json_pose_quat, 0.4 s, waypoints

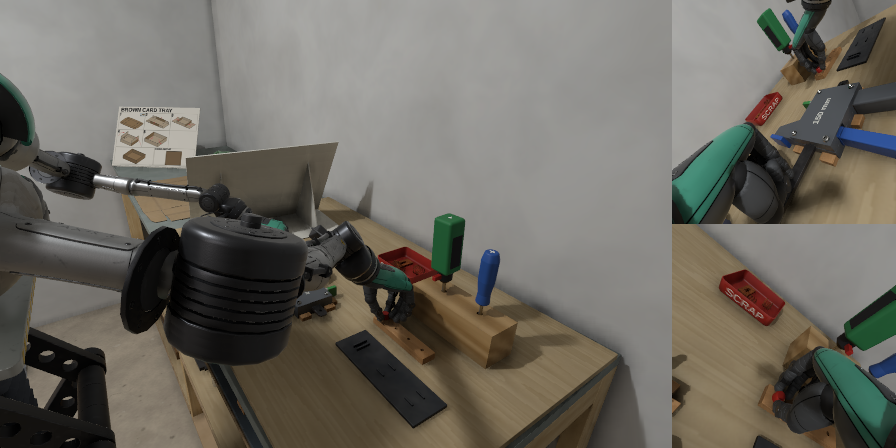R 609 -149 43, 7 0 -100, 100 1 7, 8, tips 14 37 124, 21 61 126, 4 59 123, -13 56 122, -28 57 110. L 518 132 42, 21 -16 -96, -76 60 -27, 0, tips 21 -44 80, 17 -48 125, 7 -43 74, -10 -40 66, -23 -38 59. Base. Camera 190 -629 508, 49 77 -40, 84 -53 0
{"right": {"position": [0.609, -0.149, 0.043], "rotation": [0.025, 0.703, 0.710, 0.025], "gripper": 0.008, "thumb": [0.014, 0.037, 0.124], "index": [0.021, 0.061, 0.126], "middle": [0.004, 0.059, 0.123], "ring": [-0.013, 0.056, 0.122], "little": [-0.028, 0.057, 0.110]}, "left": {"position": [0.518, 0.132, 0.042], "rotation": [0.060, -0.432, 0.892, -0.121], "gripper": 0.000, "thumb": [0.021, -0.044, 0.080], "index": [0.017, -0.048, 0.125], "middle": [0.007, -0.043, 0.074], "ring": [-0.010, -0.040, 0.066], "little": [-0.023, -0.038, 0.059]}, "base": [0.000, 0.000, 0.000]}

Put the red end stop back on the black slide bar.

{"right": {"position": [0.608, -0.149, 0.056], "rotation": [0.025, 0.703, 0.710, 0.026], "gripper": 0.000, "thumb": [0.018, 0.054, 0.117], "index": [0.020, 0.046, 0.121]}, "left": {"thumb": [0.021, -0.044, 0.081], "index": [0.017, -0.048, 0.124]}}
